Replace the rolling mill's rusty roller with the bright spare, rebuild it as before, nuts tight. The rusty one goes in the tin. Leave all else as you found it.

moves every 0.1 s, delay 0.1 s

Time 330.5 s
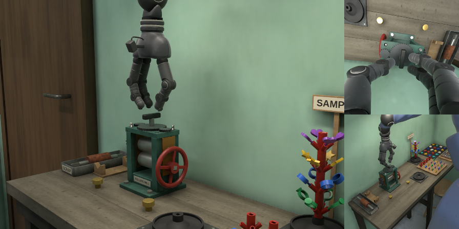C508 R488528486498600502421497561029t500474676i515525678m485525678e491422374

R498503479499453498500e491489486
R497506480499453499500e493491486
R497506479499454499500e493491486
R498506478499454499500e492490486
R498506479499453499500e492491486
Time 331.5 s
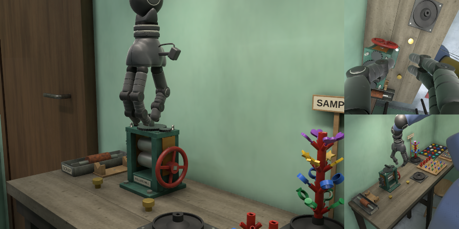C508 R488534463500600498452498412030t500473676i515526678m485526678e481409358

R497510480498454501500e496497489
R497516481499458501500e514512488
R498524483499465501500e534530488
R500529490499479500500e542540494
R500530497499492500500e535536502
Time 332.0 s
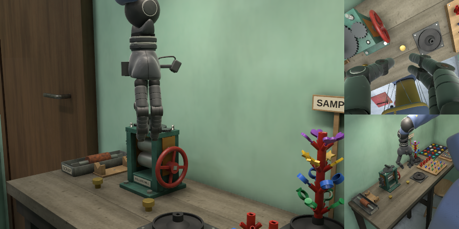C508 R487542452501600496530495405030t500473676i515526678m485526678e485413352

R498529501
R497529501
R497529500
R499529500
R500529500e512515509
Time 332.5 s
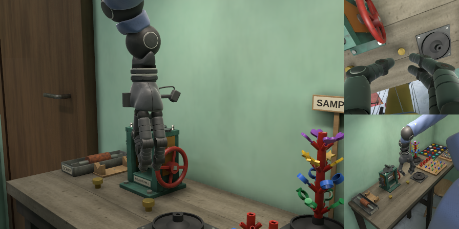C508 R487559451502600495537494407030t500473676i515526678m485526678e497426355

R499527500
R498516501
R498504501
R498499500
hold
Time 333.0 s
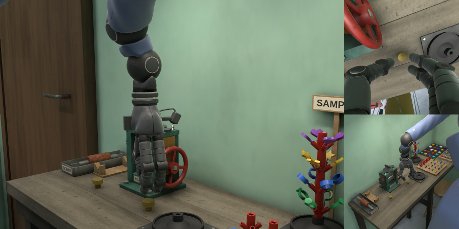C508 R488570451501600495537495407030t500473676i515526678m485526678e502431359

R499501500
R500512500e510514501
R500523500500500499500e521530501
R500524499e521530501
R499517499e512518502
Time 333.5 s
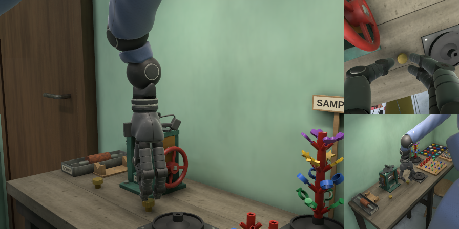C508 R488576451502600495537495407030t500473676i515526678m485526678e506437360

R498507501e506508501
Re503504500
R499499500
Rt500504500i500495500m500495500
R499499500t500510500
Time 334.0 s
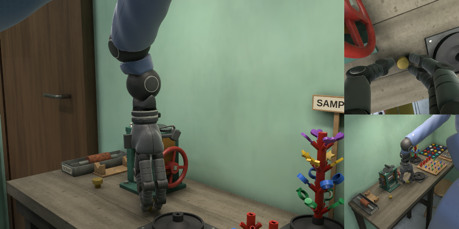C508 R488581451502600495537494407030t500473676i515526678m485526678e509442361

Rt500504500i500495500m500494500
Rt500505500i500495500m500494500
Rt500502499i500498499m500498499
Rt500506498i500496498m500497498
Rt500509497i500495498m500495498
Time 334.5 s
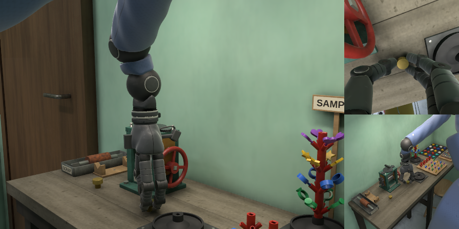C508 R488581451502600495537494407018t500479677i515520678m485519679e509442361

Rt500510497i500494498m500493498
Ri500493498m500493498
Rt500509497i500492498
Rm500493498
hold
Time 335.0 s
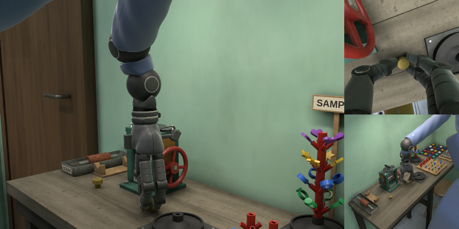C508 R488581451502600495537494407015t500481676i515519678m485519678e509442361

hold
R499485500
R499471500e492486488
R498464500e489482487
R498465500500500500500t500510496i500492497m500492497e489483488
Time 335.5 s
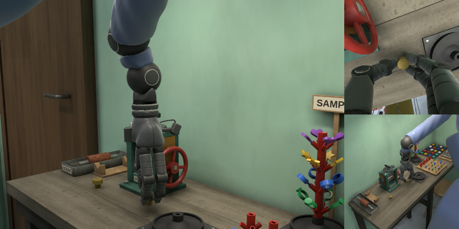C508 R488575451502600495537495407015t500481676i515519678m485519678e507439359

R499465501t500511496i500491497m500491497e489484488
R499466501t500513495i500489496m500490497e489485489
R498466501m500490496e489486490
R499465501e489486491
R500464504e488485494
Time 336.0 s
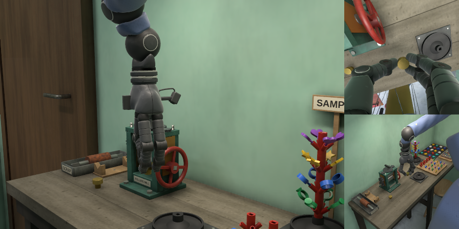C508 R488557451502600496537495407015t500481676i515519678m485519678e500429353

R502464511e488485501
R508468526500499500500e489487518
R514473541500498500500
R516479549
R516483551500499499500
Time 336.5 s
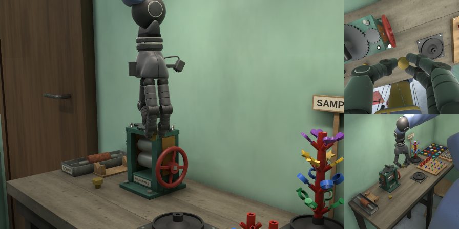C508 R491540461502600496538495408015t500481676i515519678m485518677e493421358

R515489546500498499500
R512495536
R506498519
R501498506
hold
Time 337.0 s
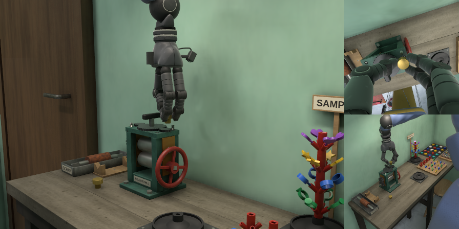C508 R499535482502600495540495408015t500481676i515519678m485518677e490421378

hold
R499499501
R501500502e499500503
R502500503
R503500503
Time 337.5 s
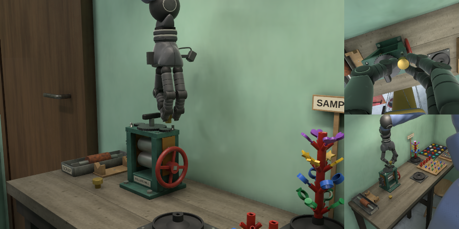C508 R499535483502600496540495409015t500481676i515519678m485518677e490421378

R503501502
R503501502
R502501502
R500501502
R499501501
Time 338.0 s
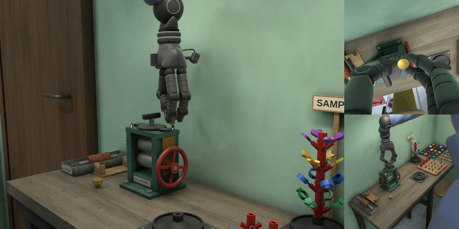C508 R501537484502600496540495408015t500481676i515519678m485518677e490421379

R499500501
R499499501
R499499501
R500499501
R500499500
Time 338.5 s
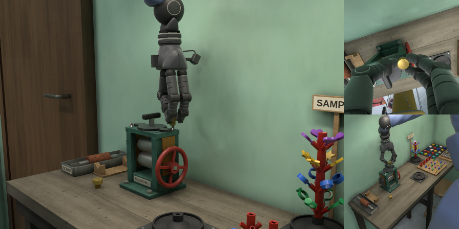C508 R501537484502600496540495408015t500481676i515519678m485518677e490422380

R499499499
Rt500514494m500491497
R498499499
R497499500
R497499500
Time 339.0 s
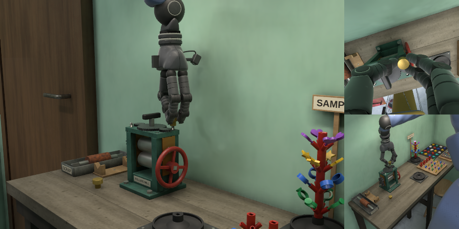C508 R502537484502600496540495408014t500481676i515519678m485518678e490422380

R498500501
R499501501
R499503501
R499503500
hold
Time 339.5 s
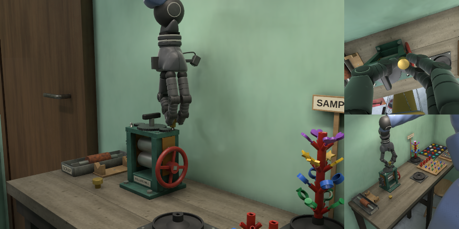C508 R501539484502600496540495408014t500482676i515519678m485519678e491423380

hold
R499501500
R499501500500503500500
R499501500500521500500
R500501501500540500500
R501501500500549501500e514517500
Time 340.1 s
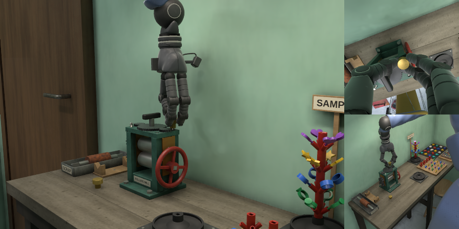C508 R502539484502600495528495404014t500482676i515519678m485518677e492424380

R501501499500551501500
R501501499500551501500
R501501499500550501500
R500501498500550500500e514517494
R500501498500549500500
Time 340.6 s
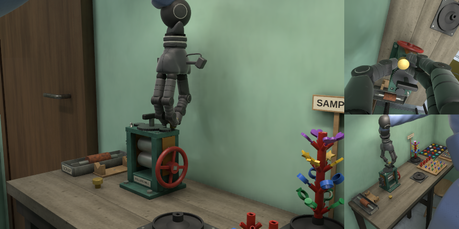C508 R503539484497600497434495425014t500482676i515519677m485518677e501434377

R500501498500546501500
R499501499500529501500
hold
hold
hold
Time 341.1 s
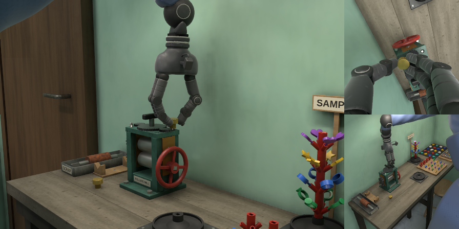C508 R503539484495600499405495469014t500482676i515519677m485518677e505439375

R498498500
hold
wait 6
Rt500510496i500492497m500494498
R498500500t500503499i500498499m500498499e499498501
R499501500t500499500i500501500m500501500e497496501
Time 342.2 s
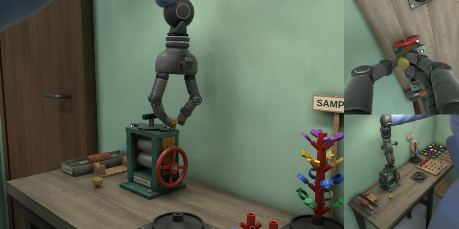C508 R503539484495600499405495469015t500481676i515519677m485518678e504439375

Rt500498500i500502500m500502500e498498501
Rt500497500i500503500m500503500
Rt500495500i500504500m500505500
Rt500494500i500506500m500506500
R498499500i500503500m500506500
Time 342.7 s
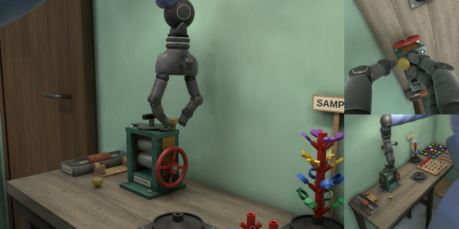C508 R503540484495600499405495469024t500476676i515523678m485523678e503437375

Rm500502500
hold
hold
Re498498502
R498498500500496499500t500495500i500505500m500504500e491488502
R496496499501480498500e481475501
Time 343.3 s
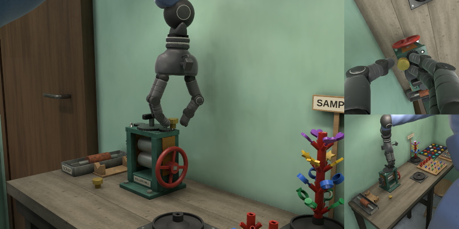C508 R503540484495600499405495469030t500473676i515526678m485526678e503436375

R494494498502465497500e481474499
R494494497502458497500e490486496
R495496497502460497500e496494495
R494498495501476498500e499498493
R494498491
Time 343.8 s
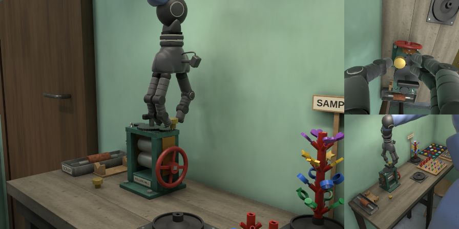C508 R501538483500600500438499422039t500468676i515530678m485530678e495426374

R500498488
R505499485t500503500
R503499483t500506499
R497499484t500508499
R490499487t500509499
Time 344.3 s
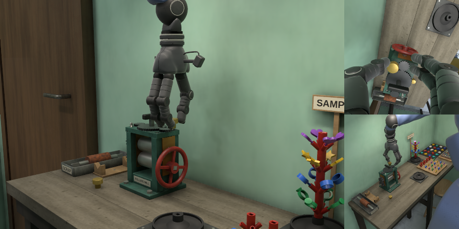C508 R502538476500600500444501417046t500462677i515531678m485530678e496426366

R484499492t500510498
R479499500t500511498
R478498507
R481498514e498499512
R487500516t500497501e498499514
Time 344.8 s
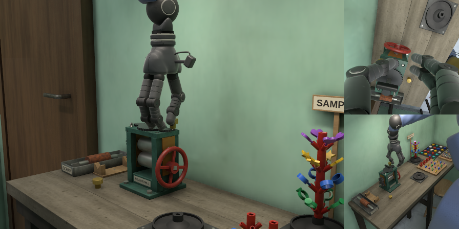C508 R496538473501600500443500418032t500476675i515531678m485530678e496425365

R494500517t500494502
R501499515t500493502
R507499512t500492502
R512500508t500490502
R516500501t500490502
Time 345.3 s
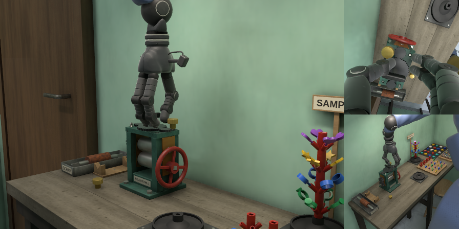C508 R493538481500600500444500417033t500474675i515531678m485530678e495425372

R520499494t500490502
R518500487
R511499484
R503498484t500503500
R496498486t500505499
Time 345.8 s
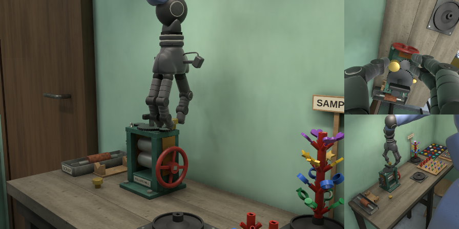C508 R502538478500600500444500417046t500461678i515531678m485530678e496426369

R490499489t500506499e500499490
R485499493t500508498e499498494
R480499499t500510498
R476499506t500512498
R477498515t500507499
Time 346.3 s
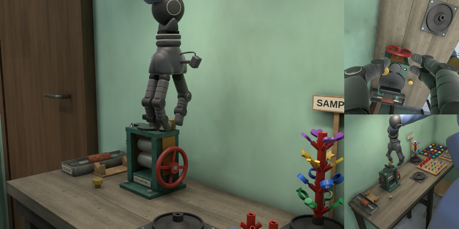C508 R499539471501600500441500419041t500466677i515531678m485530678e496425363

R483498519t500500501
R493500519t500496501
R502500516t500495501
R508499511t500494501
R512499506t500492501
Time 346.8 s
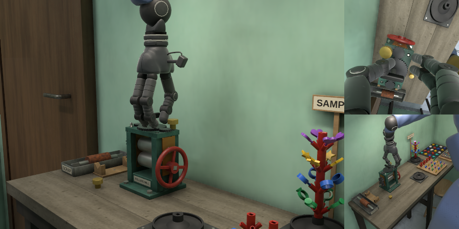C508 R493538480500600500444500417034t500474675i515531678m485530678e495425372

R515499500t500492501
R519499494t500493501e502501494
R517499488t500498501e502501490
R511499484t500502500e503501487
R503498483t500505500
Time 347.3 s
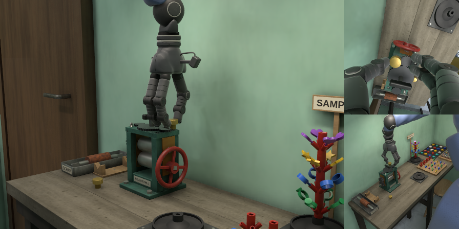C508 R501539480500600500444500417046t500462677i515531678m485530678e496426371

R497498485t500506499
R490499489t500507499
R484499493t500509499
R480499499t500510498
R476499506t500511498
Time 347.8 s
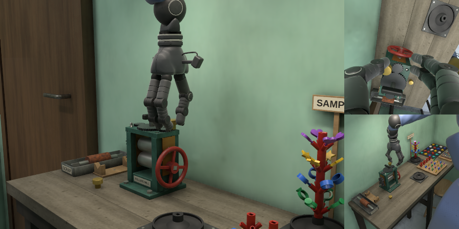C508 R500539472501600500442500419042t500465677i515531678m485530678e496425364

R477498515
R484498518t500498501
R494500517t500495501
R501500515t500495501
R507499511t500493502e499501510
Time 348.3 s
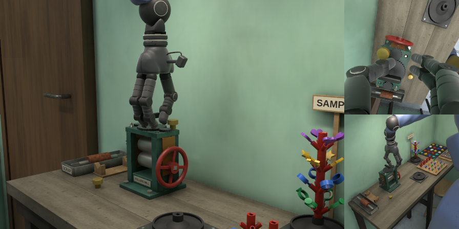C508 R492538479500600500443500418032t500475675i515531678m485530678e495425371

R512499507t500491502
R516499501t500491502
R519500494t500492501
R517500487t500497501
R511499484t500501500
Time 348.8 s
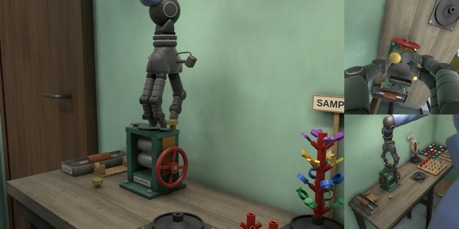C508 R499539481500600500444500417045t500463677i515531678m485530678e495426372

R503498484t500504500
R497498486t500505499
R496498492t500507499
Rt500508499
Rt500508498
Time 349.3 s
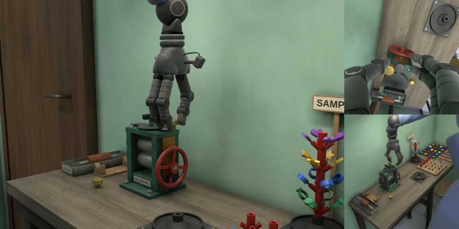C508 R502539474500600500443500418045t500462678i515531678m485530678e497426365

Rt500508498
R497499500500499500500
Rt500507498
Rt500506499
R496498500
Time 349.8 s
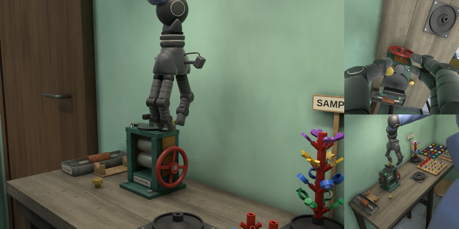C508 R502539474500600500443500418040t500468677i515531678m485530678e497426365

R492498498
R486498496t500503499
R481499499t500502499e498498498
R479499505t500499500
R481499512t500496501
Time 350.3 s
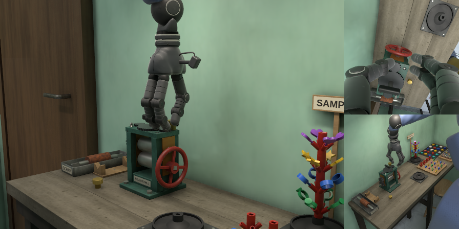C508 R499539472500600500443500418033t500474675i515531678m485530678e496425364

R485499516t500494501
R490500519t500492502
R494500520t500491502
R504499515t500491502
R513499506t500496501
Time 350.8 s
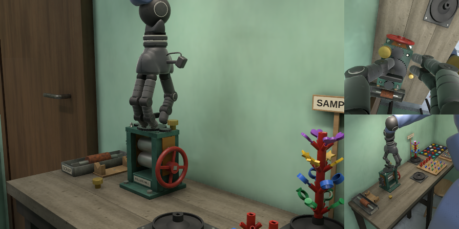C508 R492539480500600500444500417038t500470676i515531678m485530678e495425372

R518498499t500501500
R518498494
R516499489e502501491
R512499485t500506499
R504499483t500508499
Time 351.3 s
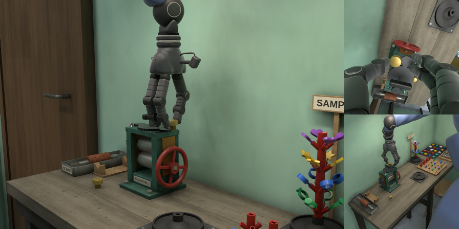C508 R501539480500600500444500417045t500463677i515531678m485530678e496426371

R499499484
R499499488t500509498
R502499494t500508498
R504499506t500503499
R504499518499498500500t500502500i500498500m500498500
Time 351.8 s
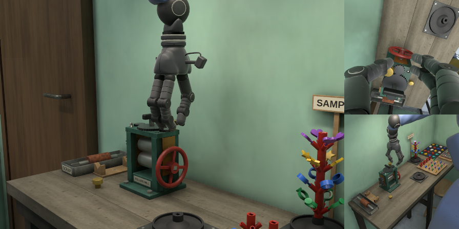C508 R504539473500600500444500417036t500472676i515531678m485530678e497426365

R497500526497483501500t500502501i500496500m500496500
R491500526495466501500e483489542
R490499518497457500500t500499500i500496500m500496500e480485532
R494498508499455500500t500504499i500498500m500498500e484486515
R498499500500455500500t500510497i500494498m500494498e487488506
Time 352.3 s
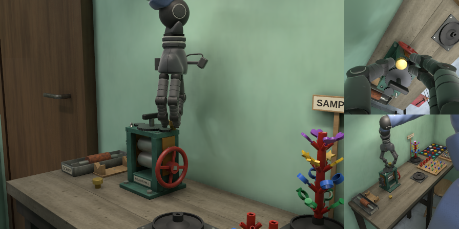C508 R502539484499600495483495402031t500473677i515527678m485526678e490422380

R498500500500457499500t500501500i500499500m500499500
R497500501500472499500t500506501i500491501m500491501
R498498501500489500500t500500501i500501501m500501501
Rt500509497i500494498m500494498
Rt500516494i500489496m500489496
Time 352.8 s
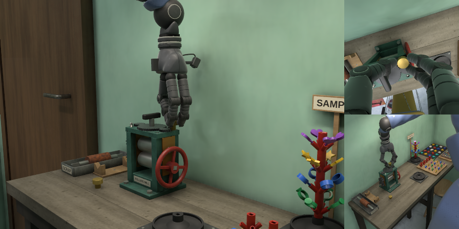C508 R502539484502600495540494409019t500479676i515521678m485520678e484417382

Rt500518492i500487495m500487495
Rt500517493i500488496m500488496
Rm500488496
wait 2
R499498500500514500500t500520491i500485495m500485495
R499498500500528500500t500529485i500478491m500478491
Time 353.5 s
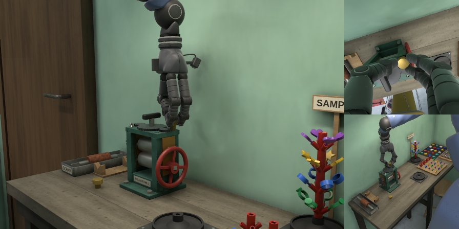C508 R502539484502600495533494406014t500481675i515519677m485518677e485418382

R500498500500533500500t500530485
R500498500500534500500t500531484i500477490m500478491e512511498
R500498500500534500500
R500498500500533500500
R500498499500533500500
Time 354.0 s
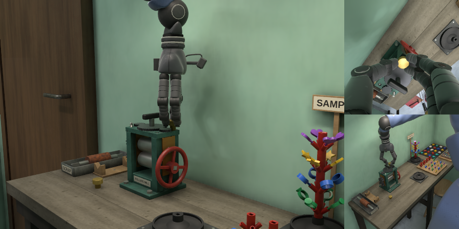C508 R502539484499600495477495403013t500482675i515518677m485517677e490422381

R500498499500533500500
R500498499500533500500e510512496
R500498499500533500500
R500498498500533500500
R500498498500531500500
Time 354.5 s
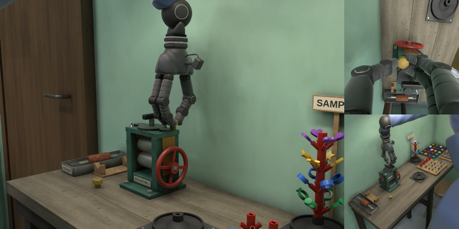C508 R503539484496600497425495434013t500482675i515518677m485517677e496428378

R499498499500520500500
Re502501500
R498499500500498500500
hold
hold
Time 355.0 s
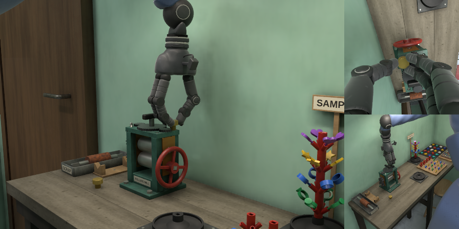C508 R503540484496600498413495451012t500482675i515518677m485517677e499431377

hold
hold
R499497499500506500500
R499497499500512500500e499500499
R499497499500514500500e494494499
R498497499500514499500
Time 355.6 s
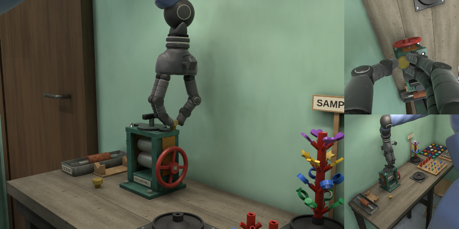C508 R503540484495600498409495460013t500483675i515518677m485518677e499431376

R498497499500514499500m500476489
R498497500500514500500
R498497500500509500500i500480491
hold
hold
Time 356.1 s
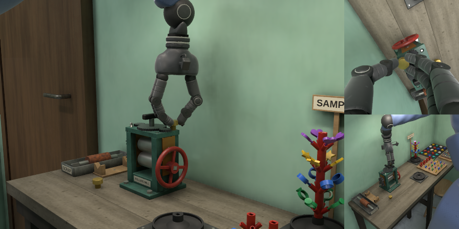C508 R503539483495600499403495478012t500483675i515515676m485520678e499431375

R498499500500500500500
hold
Rt500529485i500482492m500474488
hold
R499499500500500500500
hold
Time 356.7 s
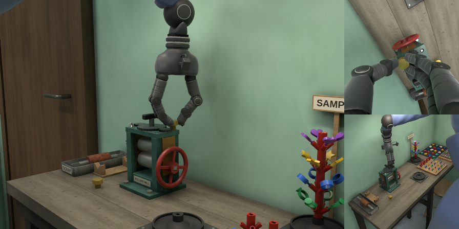C508 R503540483495600500403495477012t500483675i515516676m485520678e499431374

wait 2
Rt500528486
Rt500514494i500491496m500487495
Rt500499500i500500501m500500501
Rt500498500i500502500m500501500
Rt500497500i500503500m500502500
R498499501t500497500i500504500m500503500
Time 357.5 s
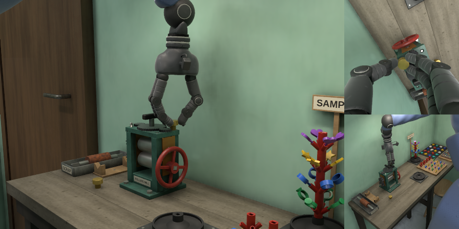C508 R503540483495600500403495477017t500480675i515517677m485522678e499431374

Ri500503500m500502500
Ri500502500
hold
hold
R498483501499501500500m500499500
R494470502499500500500t500498500i500502500m500501500
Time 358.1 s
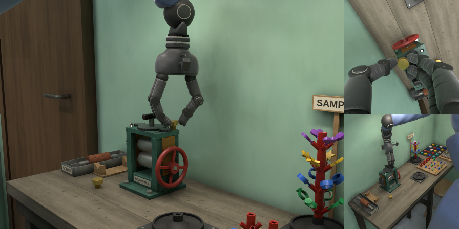C508 R503539483495600499403495478022t500478675i515521677m485524678e499431374

R477471504500491499500t500496501i500504501
R459482506500481499500t500496501
R448493507500475499500t500497501i500503501m500501500e485486511
R443500509500473500500e486488513
R441504508499472500500e488490516
